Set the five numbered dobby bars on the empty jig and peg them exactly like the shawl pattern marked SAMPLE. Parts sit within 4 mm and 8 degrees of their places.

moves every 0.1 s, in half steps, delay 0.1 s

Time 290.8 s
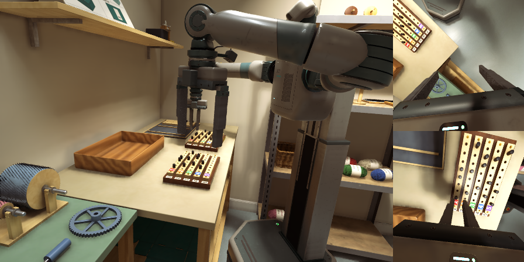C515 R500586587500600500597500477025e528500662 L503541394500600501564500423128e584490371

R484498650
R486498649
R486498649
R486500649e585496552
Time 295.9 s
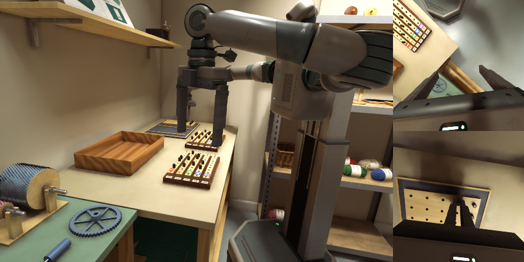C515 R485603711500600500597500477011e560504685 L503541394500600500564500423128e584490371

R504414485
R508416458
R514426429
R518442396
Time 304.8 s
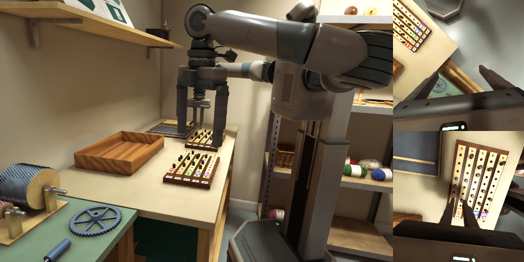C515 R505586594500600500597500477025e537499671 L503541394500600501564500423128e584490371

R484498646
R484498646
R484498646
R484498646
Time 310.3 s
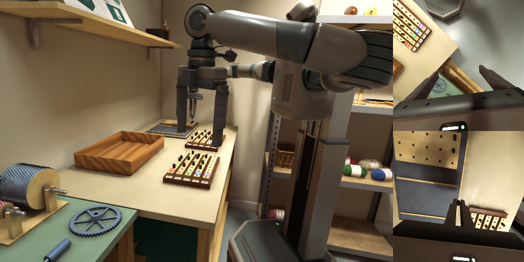C515 R496582653500600501597500477011e573499691 L503541394500600500564500423128e584490371

R518498346e424492473
R517498347e414496466
R517498347e409498460
R519498348e403496452
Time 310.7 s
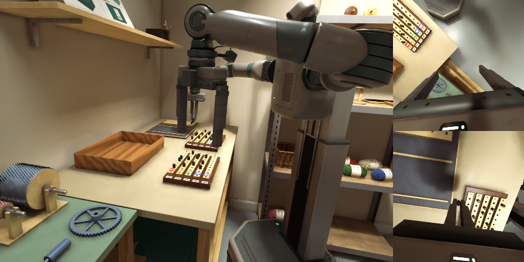C515 R499582629500600500597500477011e562498686 L503541394500600500564500423128e584489371

R519498348e397494439
R519498348e391492433
R517498349
R517498347
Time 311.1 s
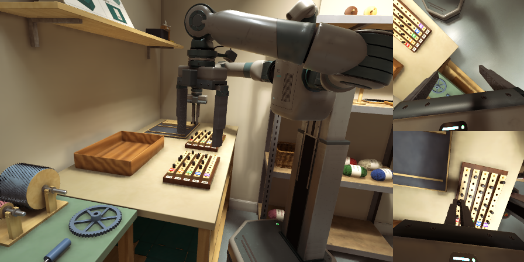C515 R502582605500600500597500477011e546497678 L503541394500600500564500423128e584490371

R517498347
R518498346
R519498348e391504382
R519498348e396502375
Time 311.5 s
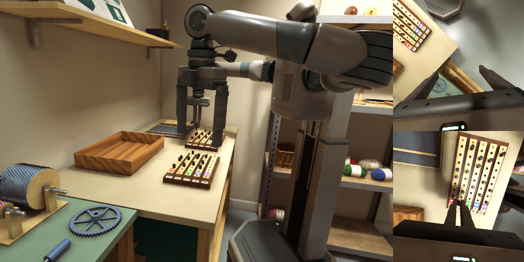C515 R504582580500600501597500477011e528498663 L503541394500600500564500423128e584490371

R517498349e404502367
R517498349e412504361
R517498349e420504354
R519498348
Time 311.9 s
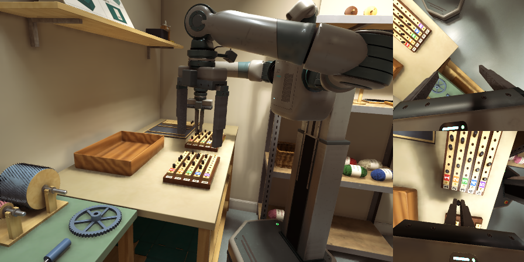C515 R507582556500600500597500477011e512498642 L503541394500600500564500423128e584490371

R517498349
R518498351
R518498351
R518500351
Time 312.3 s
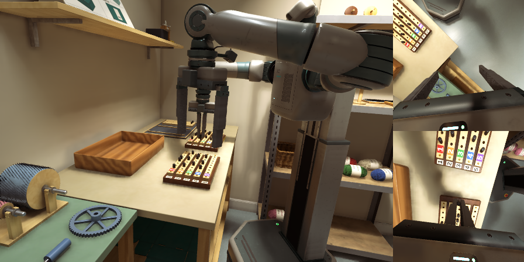C515 R509581532500600501597500478011e502499618 L503541394500600501564500423128e584490371

R517500349e478506346
R517500349
R517502349
R518510351
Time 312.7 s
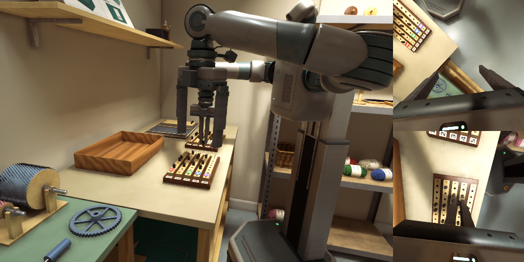C515 R512582508500600501597500477011e498500593 L503541394500600501564500423128e584490371

R517520353
R517530358
R515538368e528530366
R513536391e529530390
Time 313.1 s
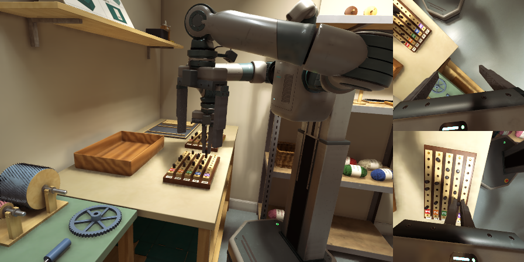C515 R515585484501600501597500477011e500503569 L503541394500600501564500423128e584490371

R510528420e524522421
R506518453
hold
hold
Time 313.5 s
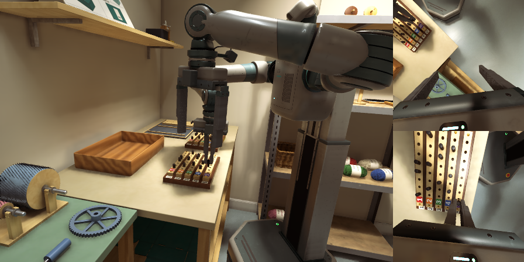C515 R517590471500600500597500478011e504507554 L503541394500600501564500423128e584489371

hold
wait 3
R502498504
R501498506
hold
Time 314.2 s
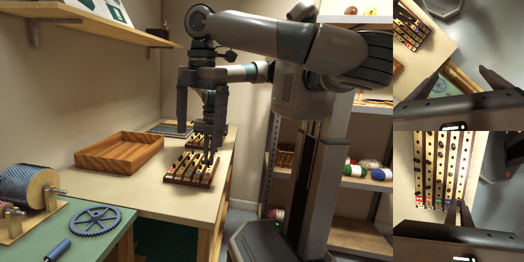C515 R516590470500600500597500478011e504507553 L503541394500600501564500423128e584489371

hold
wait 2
R503506501
R503516501
R503522501
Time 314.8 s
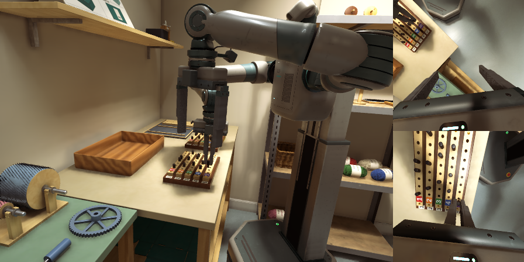C515 R516590471500600500597500478011e504508554 L503541394500600501564500423128e584489371

R504524503
R504524503
R504526503
R501526502
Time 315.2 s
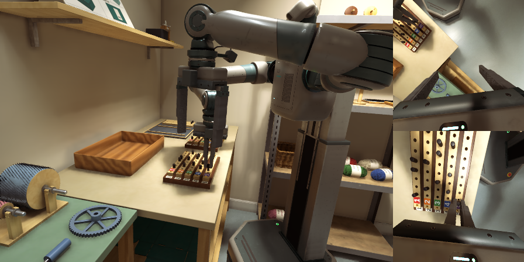C515 R516594471500600500597500478011e504510554 L503541394500600501564500423128e584489371

R501526502
R501518502
hold
hold
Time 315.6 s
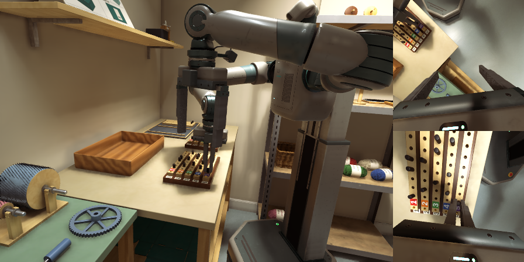C515 R516599471500600500597500478011e505513553 L503541394500600501564500423128e584489371

hold
R504500503500500500514
hold
hold
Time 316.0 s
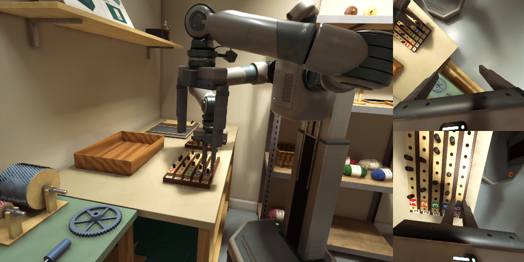C515 R516599471500600500597500478025e505513553 L503541394500600501564500423128e584489371

hold
R501494502
R501474502
R500454504
R500436518
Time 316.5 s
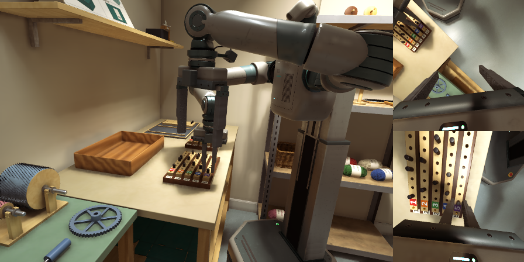C515 R516598471500600500597500478025e505513553 L503541394500600501564500423128e584490371

R499434538e484456537
R494444574e477456567
R492460606e473468600
R491476631e474480624
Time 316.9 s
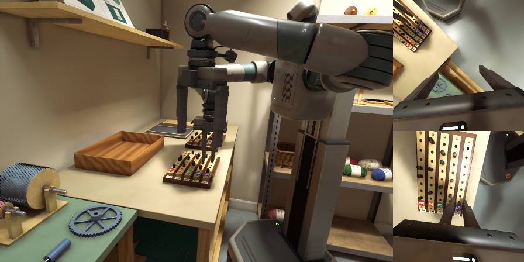C515 R516588477500600500597500477025e502506558 L503541394500600501564500423128e584489371

R490484643e479486630
R490490647
R491494649
R491496649
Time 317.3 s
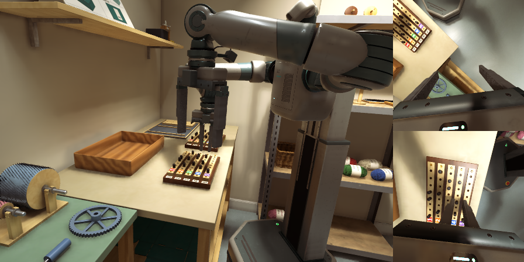C515 R514586499500600499597500478025e498503579 L503541394500600501564500423128e584490371

R491498649
R491498649e518492645
R491500649e526490643
R491500649e534488648
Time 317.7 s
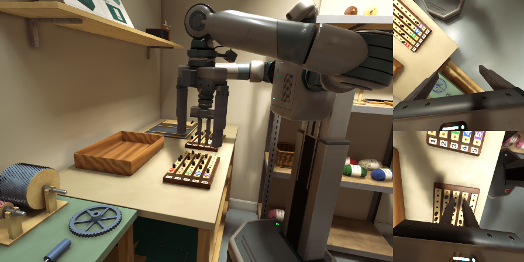C515 R511585523500600499597500478025e499502603 L503541394500600501564500423128e584490371

R491500649e543490648
R489498650
R489498650
R489498650
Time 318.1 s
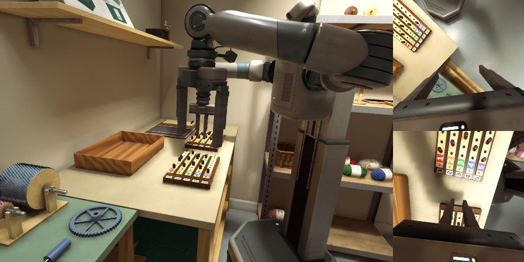C515 R509586546500600499597500478025e505500627 L503541394500600501564500423128e584489371

R490498647
R491498649
R491498649e591488622
R491500649
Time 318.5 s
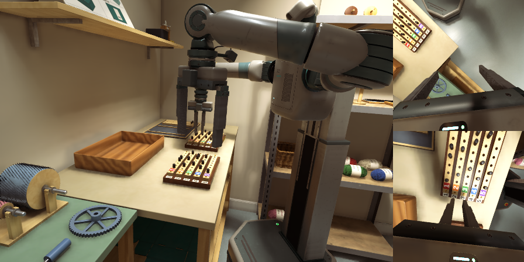C515 R507586570500600499597500478025e517500650 L503541394500600501564500423128e584489371

R490500647
R490498647
R490498647
R491500649
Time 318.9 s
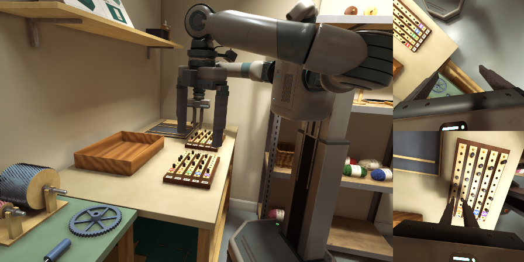C515 R505586593500600499597500478025e534499668 L503541394500600501564500423128e584490371

R490500647e603498570
R490500647e601496562
R490498647
R490498647
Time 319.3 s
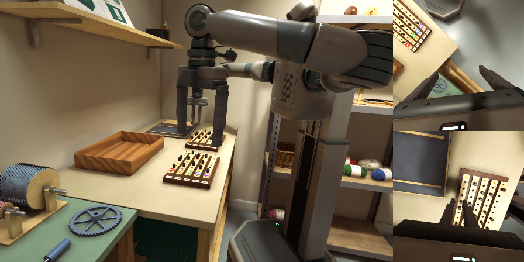C515 R502586617500600499597500478025e552499681 L503541394500600501564500423128e584490371

R490498647
R490498647
R491498649
R491498649
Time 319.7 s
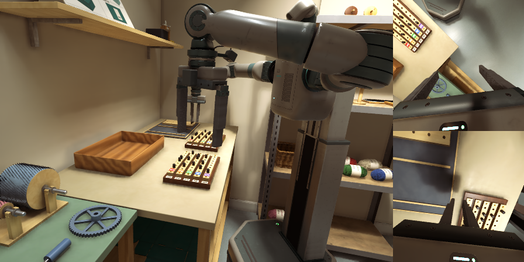C515 R500586640500600499597499478025e566499688 L503541394500600501564500423128e584490371

R490498647
R490500647
R489504646
R489514646
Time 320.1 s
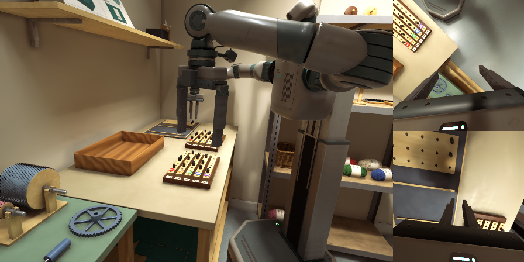C515 R498586664501600499597499478025e576500691 L503541394500600500564500423128e584490371

R490524643
R492536638
R492540629
R494538605
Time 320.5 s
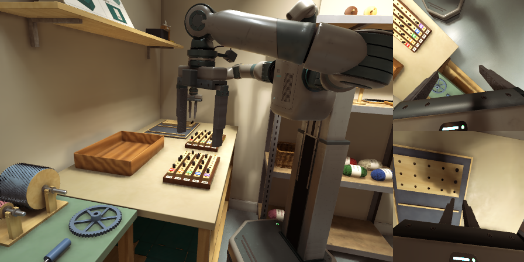C515 R496590686501600499597499478025e578500692 L503541394500600500564500423128e584490371

R496530578
R499518547
hold
hold
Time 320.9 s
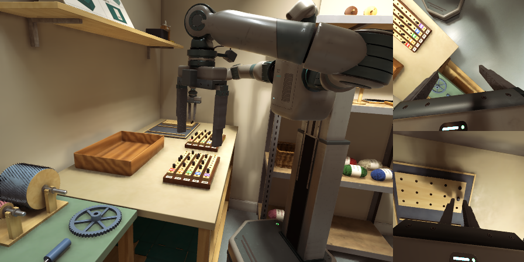C515 R495595699500600499597499478025e575501691 L503541394500600500564500423128e584490371

hold
hold
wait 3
R502496495
hold
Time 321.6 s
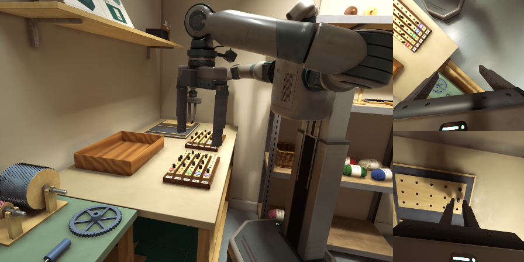C515 R495595699500600500597500478025e575501691 L503541394500600500564500423128e584490371

hold
hold
hold
R502514499
R502532499
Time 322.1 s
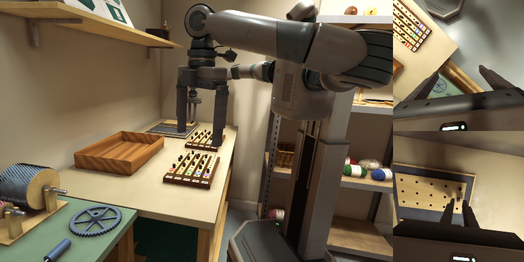C515 R495595699500600500597500478025e576501691 L503541394500600500564500423128e584490371

R502544499
R502542499
R502530499
hold
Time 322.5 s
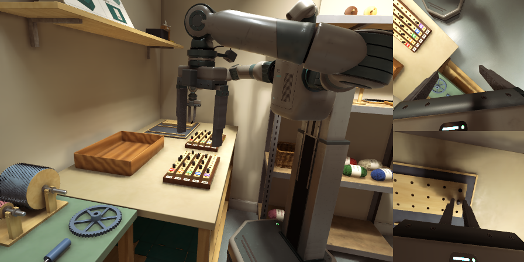C515 R495602699500600500597500477025e574502691 L503541394500600500564500423128e584490371

hold
R502498499501500502483
hold
hold
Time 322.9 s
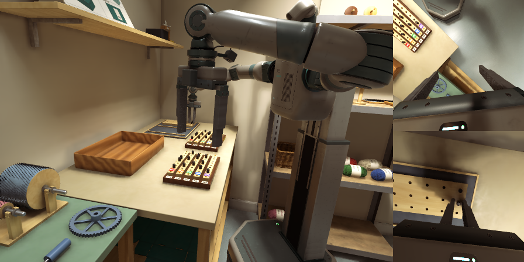C515 R495603699500600500597500478011e573502691 L503541394500600500564500423128e584490371

R502498499500500500500
hold
R502498499500500500496
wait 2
R502474499
R501450497
R502426495
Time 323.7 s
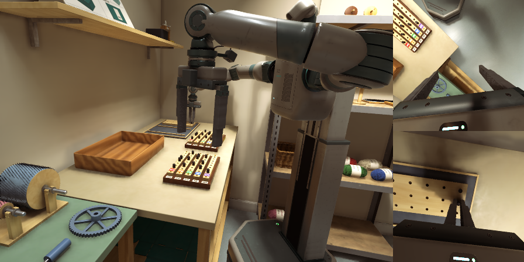C515 R495603699500600500597500477011e573502691 L503541394500600500564500423128e584490371

R504414485
R508416456
R510426426
R513442391
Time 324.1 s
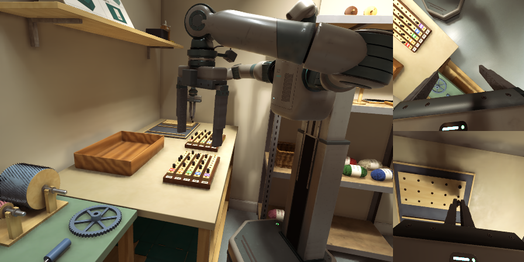C515 R495591697499600500597501477011e577500692 L503541394500600500564500423128e584489371

R517456371
R517468358
R517478353
R517488349
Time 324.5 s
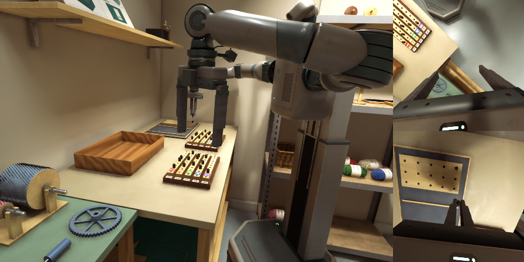C515 R497583678499600501597501477011e580499693 L503541394500600500564500423128e584490371

R519494348
R519496348
R519498348e440502482
R519498348e430500479
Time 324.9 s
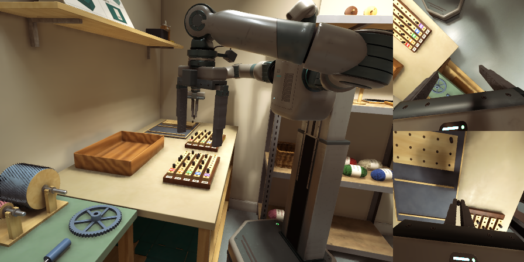C515 R500582655499600501597501477011e575500691 L503541394500600500564500423128e584490371

R519498348e421498474
R519498348
R518498351
R518498351
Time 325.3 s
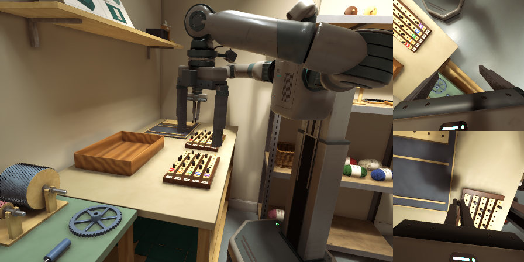C515 R503582630499600501597501477011e564500687 L503541394500600500564500423128e584489371

R518498351
R519498348
R517498349e381502420
R518498351
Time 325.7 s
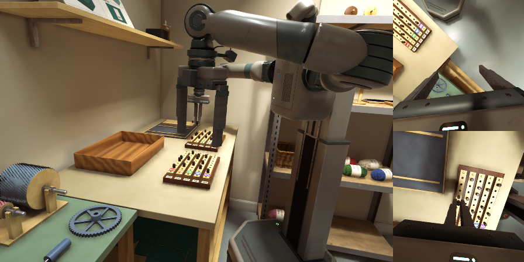C515 R505582607500600501597501477011e548501679 L503541394500600500564500423128e584489371

R518498351
R518498351
R520498350
R520498350
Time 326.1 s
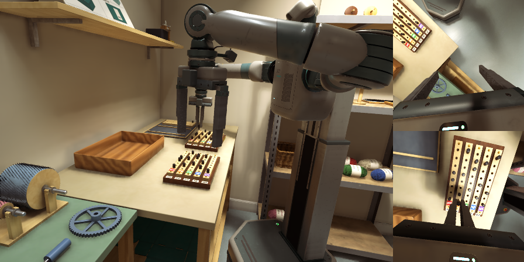C515 R508582583500600501597501477011e529502664 L503541394500600500564500423128e584490371

R519498348e401510366
R518498351e409508355
R518498351e419510353
R518498351e429508350
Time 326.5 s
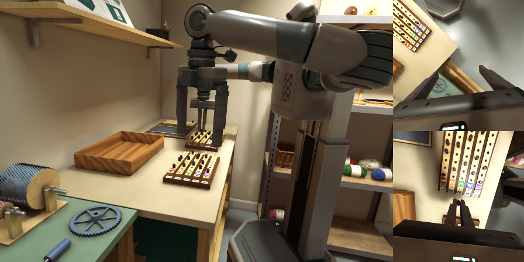C515 R511582559500600501597500477011e513503642 L503541394500600500564500423128e584489371

R518498351
R518500351
R518498351
R518500351
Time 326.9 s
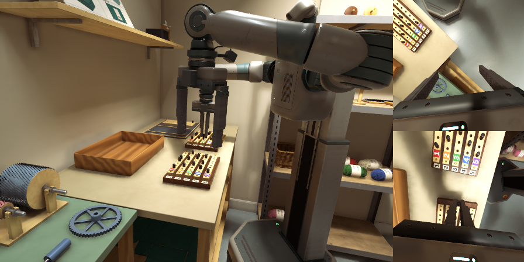C515 R513582535500600501597500477011e502505618 L503541394500600501564500423128e584490371

R519502353
R519512353e489514350
R518520355
R516532361
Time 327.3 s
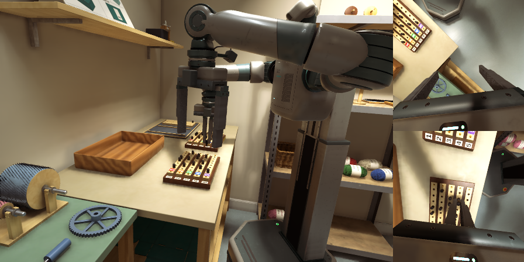C515 R516582511500600501597500477011e498507593 L503541394500600501564500423128e584490371

R516538370
R514536393
R512528421
R506516453
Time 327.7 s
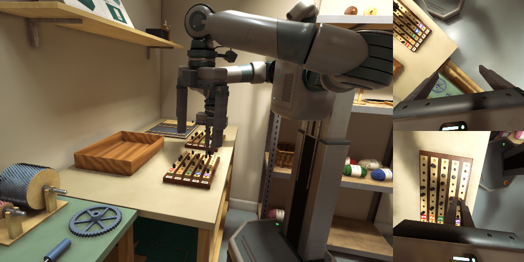C515 R519588489500600501597500477011e500511571 L503541394500600501564500423128e584489371

hold
hold
hold
R503498501
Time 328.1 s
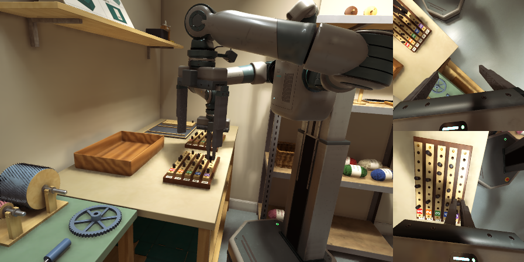C515 R519590483500600500597500477011e501513566 L503541394500600501564500423128e584489371

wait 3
R502498504
R501498506
hold
hold
